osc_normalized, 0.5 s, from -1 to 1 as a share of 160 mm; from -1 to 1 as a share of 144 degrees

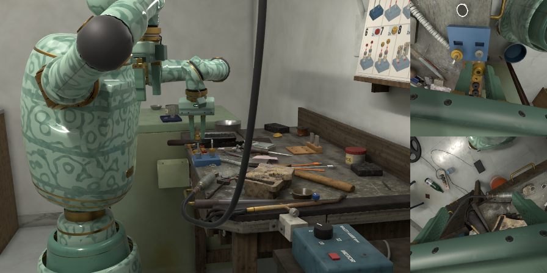R 295 -187 270, 0 0 -100, 0 100 0, 110. L 345 138 97, -3 15 -99, -99 -14 1, 22. Base. Camera 599 -1123 376, -17 96 -22, 98 17 -2

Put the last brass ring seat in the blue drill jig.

[0.000, 0.000, 0.000, 0.000, 0.000, 0.000, -1.00, -0.001, -0.003, -0.092, 0.000, 0.000, 0.000, 0.73, 0.000, 0.000, 0.000]
